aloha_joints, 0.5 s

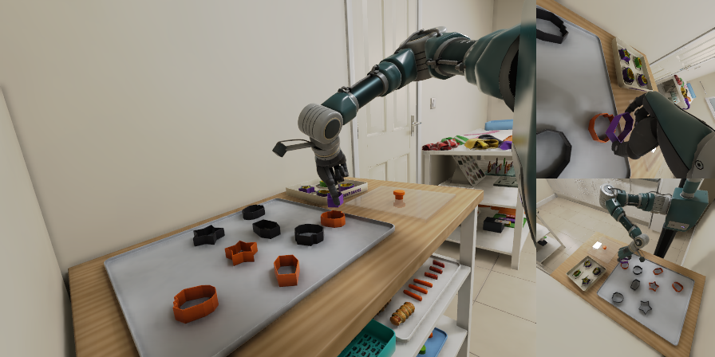R joints 119 53 -131 125 70 -97 121, 435 -276 940, -20 -12 -97, 55 -84 -1, 38, tips 15 11 124, 15 82 125, 6 44 63, -10 41 57, -22 41 52. Torso joints 666. Base. Camera 128 314 1147, 65 -73 -21, -75 -65 -12
[2.079, 0.923, -2.287, 2.175, 1.226, -1.691, 2.104, 0.39, 0.015, 0.011, 0.124, 0.015, 0.082, 0.125, 0.006, 0.044, 0.063, -0.010, 0.041, 0.057, -0.022, 0.041, 0.052, 0.666, 0.000, 0.000, 0.000]

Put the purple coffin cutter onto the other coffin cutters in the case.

[1.990, 1.250, -2.167, 1.919, 0.933, -1.350, 1.300, 0.24, 0.016, 0.023, 0.123, 0.016, 0.071, 0.124, 0.006, 0.045, 0.063, -0.010, 0.042, 0.057, -0.021, 0.041, 0.051, 0.666, 0.000, 0.000, 0.000]
